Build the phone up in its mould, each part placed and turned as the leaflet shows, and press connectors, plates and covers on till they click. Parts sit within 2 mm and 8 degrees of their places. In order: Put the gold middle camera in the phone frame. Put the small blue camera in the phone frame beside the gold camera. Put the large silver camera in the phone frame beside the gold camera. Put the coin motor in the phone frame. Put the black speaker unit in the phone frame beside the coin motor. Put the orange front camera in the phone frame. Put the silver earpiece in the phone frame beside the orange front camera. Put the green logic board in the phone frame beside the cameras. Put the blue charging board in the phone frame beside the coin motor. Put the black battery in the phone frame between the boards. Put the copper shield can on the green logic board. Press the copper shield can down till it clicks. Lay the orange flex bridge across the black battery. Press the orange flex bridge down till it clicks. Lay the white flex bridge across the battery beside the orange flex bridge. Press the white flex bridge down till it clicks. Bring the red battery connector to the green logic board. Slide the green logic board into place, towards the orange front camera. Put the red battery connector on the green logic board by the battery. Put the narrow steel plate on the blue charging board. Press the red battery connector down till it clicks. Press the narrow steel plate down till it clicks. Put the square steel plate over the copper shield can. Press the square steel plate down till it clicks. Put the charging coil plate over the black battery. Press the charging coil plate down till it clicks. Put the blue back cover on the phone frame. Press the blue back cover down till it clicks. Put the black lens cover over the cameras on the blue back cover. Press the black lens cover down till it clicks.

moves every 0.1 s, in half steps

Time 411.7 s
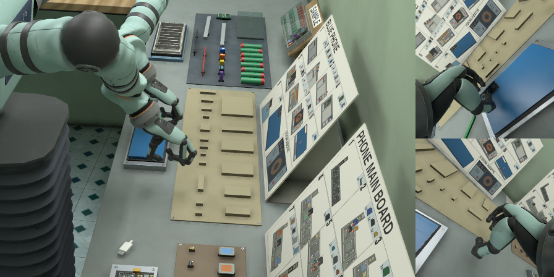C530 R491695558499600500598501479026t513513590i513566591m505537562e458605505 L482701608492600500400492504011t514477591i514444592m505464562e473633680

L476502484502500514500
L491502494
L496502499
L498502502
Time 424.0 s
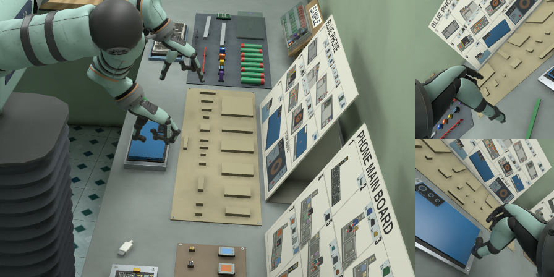C530 R481696579500600500599500487026t513513590i513566591m505537562e466606525 L494687643499600500400499504060t513510603i513411604m505464562e450622714

R502492490t500497500i500503500
R503486480t500492505i500509506
R505484468502498500500t500488511i500514513
R509480457502496500500t500486513i500514513
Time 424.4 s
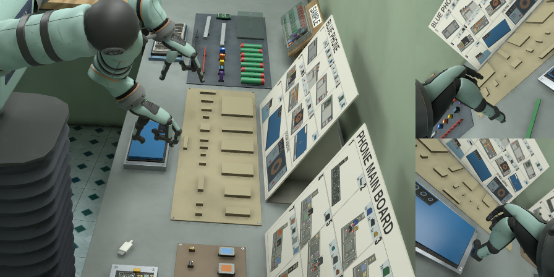C530 R482694575500600500599500488038t513506596i513576599m505537562e464604520 L494687643499600500400499504060t513510603i513411604m505464562e450622714

R512478451500496500500t501485508i500511506
R512480447500496500500i500507500
R512482447500496500500t499494499
R512482447500496500500
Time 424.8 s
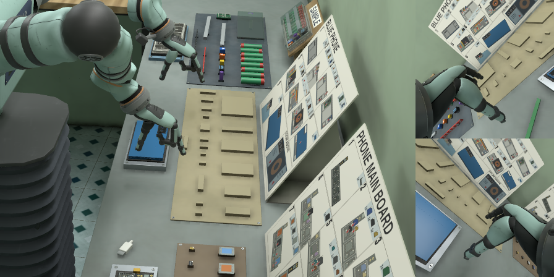C530 R486690564500600501600500491058t514491604i513587605m505537562e457601507 L494687643499600500400499504060t513510603i513411604m505464562e450622714

R512482447500496500500
R512482449500496500500
R512486453500496500500
R511488459
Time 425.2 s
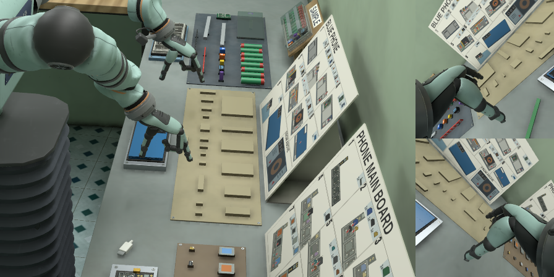C530 R489687553500600501600501495060t513490603i513587604m505537562e449600495 L494686643499600500400499504060t513510603i513411604m505464562e450622714

R507492471498498500500
R503496480
hold
hold
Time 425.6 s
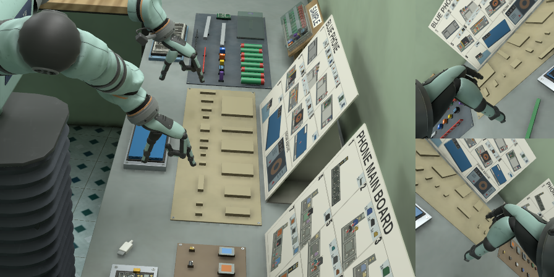C530 R490686548500600500600500495060t512490603i513587604m505537562e445600492 L494686643499600500400499504060t513510603i513411604m505464562e450622714

hold
hold
hold
hold
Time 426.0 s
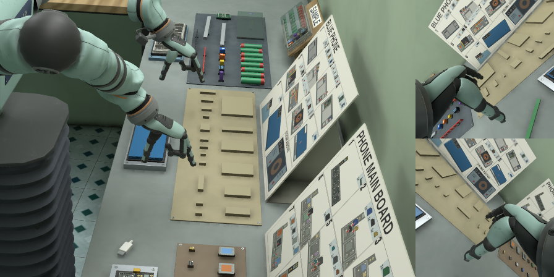C530 R490687548500600500600500495060t512490603i513587604m505537562e445600492 L494686643499600500400499504060t513510603i513411604m505464562e450622714

hold
hold
hold
hold
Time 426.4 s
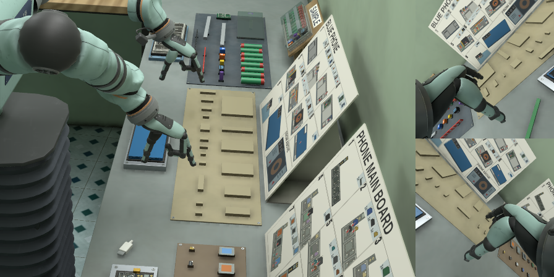C530 R490687548500600500600500495060t512490603i513587604m505537562e446600492 L494686643499600500400499504060t513510603i513411604m505464562e450622714

done
